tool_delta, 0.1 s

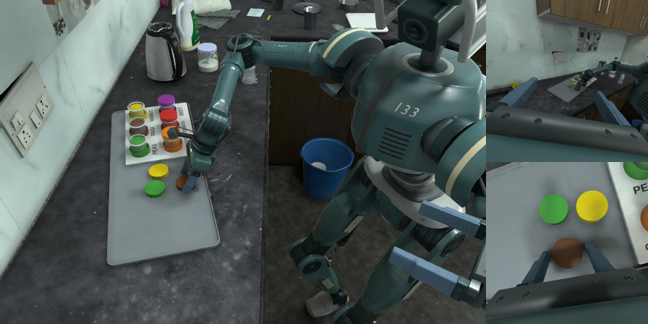R -167 770 782, -43 90 -7, -18 -1 98, 69. L 224 412 318, -79 7 61, 61 16 78, 110. Base. Camera 1652, -1 67 74, 100 1 0

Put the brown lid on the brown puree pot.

R500500502500500500500 L500500500 B500500500
